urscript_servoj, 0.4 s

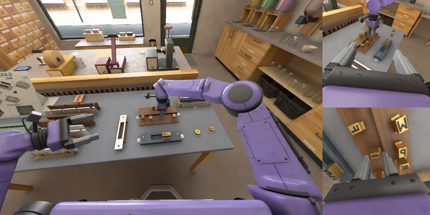R joints 109 3 52 68 102 77 -56, 566 -10 903, 1 0 -100, 100 -7 1, 33. L joints 141 139 56 142 98 80 -70, 354 269 1088, 50 -81 -30, -85 -52 -3, 94. Torso joints 744. Base. Camera 128 -1 1458, 66 -1 -75, -1 -100 0
servoj([1.8956, 0.0458, 0.9015, 1.1869, 1.7820, 1.3477, -0.9818]) # right
rq_move(165) # right
servoj([2.4534, 2.4247, 0.9796, 2.4761, 1.7171, 1.3902, -1.2241]) # left
rq_move(0) # left
set_torso([0.744])
set_base([0.000, 0.000, 0.0000])

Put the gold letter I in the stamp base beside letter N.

servoj([1.8559, 0.0371, 0.8867, 1.1776, 1.7779, 1.3092, -0.9429]) # right
servoj([2.4525, 2.4260, 0.9802, 2.4770, 1.7170, 1.3906, -1.2249]) # left
set_base([0.000, 0.000, -0.0004])
